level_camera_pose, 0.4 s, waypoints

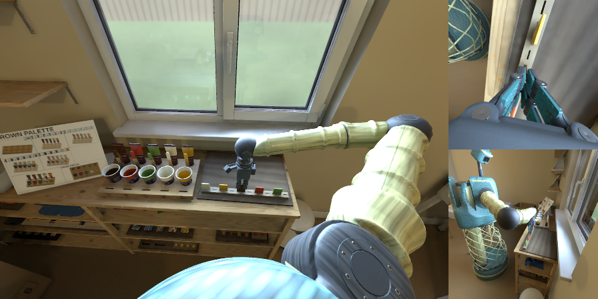R 81 658 485, -1 100 0, 9 0 100, 4. Base. Head -37 42. Camera 741, 0 67 74, 100 0 0
R520664371499600500509500600004 B500500500 E500500

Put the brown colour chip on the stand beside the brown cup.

R514650371500600500509500600000
